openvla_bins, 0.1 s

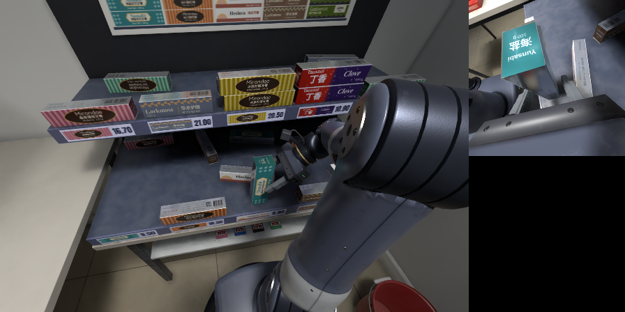R 96 73 582, -71 57 41, -17 -70 69, 59. Base. Head -10 46. Camera 572, 0 -70 -72

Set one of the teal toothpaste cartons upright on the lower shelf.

128 128 129 128 127 129 45 128 128 128 128 128
